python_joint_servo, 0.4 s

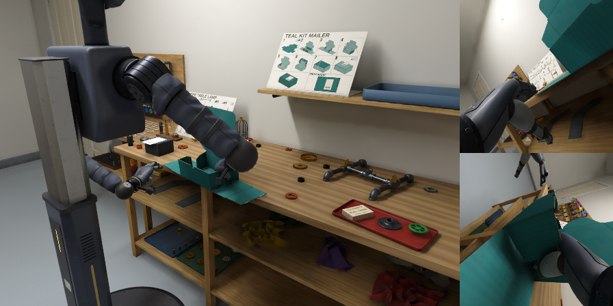R joints 32 44 -69 91 83 -18 -82, 505 -106 797, 56 15 -81, -4 99 15, 0, tips 20 47 120, 19 61 125, 5 55 123, -13 76 122, -27 77 109. L joints -10 27 -61 87 -88 -85 121, 351 202 764, 73 30 -61, -56 -23 -79, 96, tips 15 12 123, 21 -105 124, 4 -106 125, -13 -106 121, -28 -101 104. Torso joints 775. Base. Camera -461 -1004 1381, 70 64 -33, 67 -74 -1
right.servo_j([0.563, 0.762, -1.207, 1.592, 1.453, -0.310, -1.440])
right.gripper.move(0.000)
right.move_thumb(0.020, 0.047, 0.120)
right.move_index(0.019, 0.061, 0.125)
right.move_middle(0.005, 0.055, 0.123)
right.move_ring(-0.013, 0.076, 0.122)
right.move_little(-0.027, 0.077, 0.109)
left.servo_j([-0.180, 0.466, -1.063, 1.525, -1.541, -1.485, 2.110])
left.gripper.move(0.096)
left.move_thumb(0.015, 0.012, 0.123)
left.move_index(0.021, -0.105, 0.124)
left.move_middle(0.004, -0.106, 0.125)
left.move_ring(-0.013, -0.106, 0.121)
left.move_little(-0.028, -0.101, 0.104)
torso.move(0.775)
base.move(0.000, 0.000, 0.000)

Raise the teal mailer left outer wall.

right.servo_j([0.533, 0.743, -1.216, 1.548, 1.514, -0.277, -1.561])
right.move_thumb(0.019, 0.065, 0.111)
right.move_index(0.020, 0.041, 0.117)
right.move_middle(0.005, 0.045, 0.118)
left.servo_j([-0.087, 0.437, -1.125, 1.265, -1.671, -1.455, 2.338])
left.gripper.move(0.083)
left.move_thumb(0.015, 0.004, 0.125)
left.move_index(0.021, -0.094, 0.125)
left.move_middle(0.004, -0.093, 0.125)
left.move_ring(-0.013, -0.093, 0.121)
left.move_little(-0.028, -0.095, 0.107)
torso.move(0.773)
